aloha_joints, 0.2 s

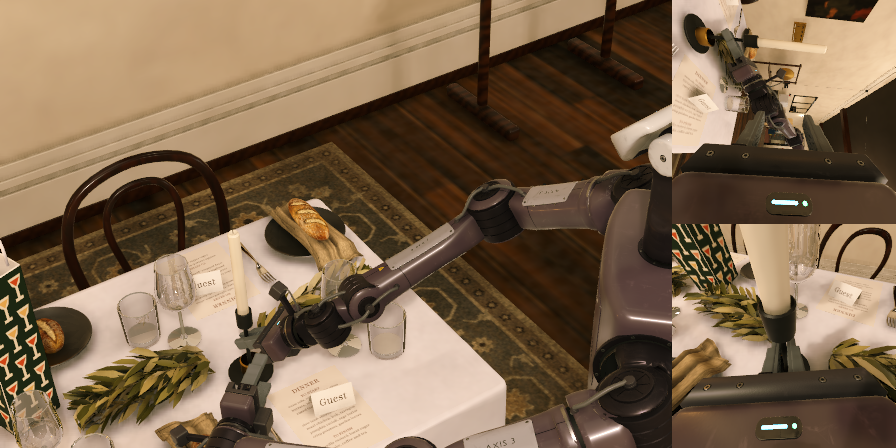R joints 62 25 -88 61 -4 -46 -84, 769 -170 90, 85 -17 -50, -19 -98 1, 8. L joints 72 21 -77 32 -54 74 -66, 652 55 248, -2 -100 0, 0 0 100, 55. Torso joints 712. Camera 167 1228 1540, 22 -75 -62, -97 -24 -5
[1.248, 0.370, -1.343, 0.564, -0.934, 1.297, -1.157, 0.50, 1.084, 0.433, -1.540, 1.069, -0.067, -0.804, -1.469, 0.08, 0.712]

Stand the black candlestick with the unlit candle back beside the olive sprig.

[1.246, 0.371, -1.342, 0.566, -0.934, 1.296, -1.159, 0.50, 1.074, 0.416, -1.548, 1.043, -0.053, -0.802, -1.466, 0.00, 0.712]
